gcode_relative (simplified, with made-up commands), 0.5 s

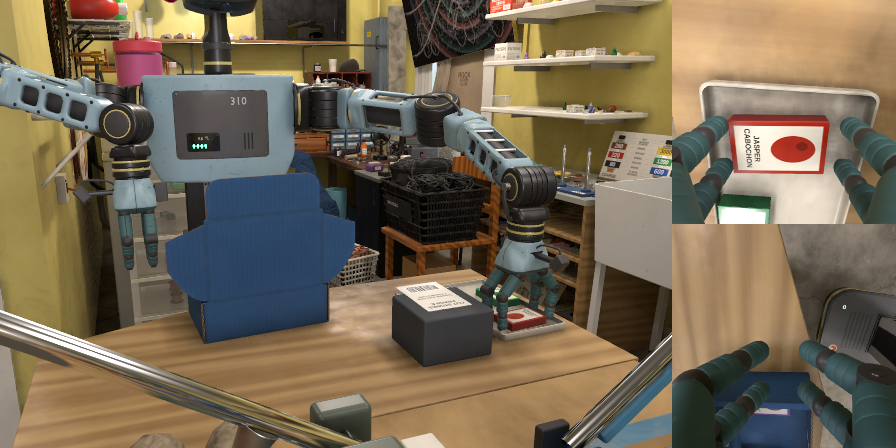R 407 -156 1006, 8 2 -100, -98 -15 -8, 21, tips 19 -19 131, 19 19 131, -19 19 132, -19 -19 131. L 557 467 903, -1 0 -100, 20 -98 0, 83, tips 19 50 131, 19 -50 131, -19 -50 131, -19 49 131. Base. Camera 1383 -45 1290, -95 22 -24, 23 97 -1

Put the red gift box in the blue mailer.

T1 G91 G1 X0.0 Y0.0 Z0.0 A0.0 B0.0 C0.0 S21.1
T2 G91 G1 X0.0 Y0.7 Z-1.7 A0.0 B0.0 C0.0 S75.3
T2 M100 (thumb) 0.0 -3.3 0.0
T2 M100 (index) 0.0 3.6 0.1
T2 M100 (middle) 0.0 4.3 0.0
T2 M100 (ring) 0.0 -5.1 0.1
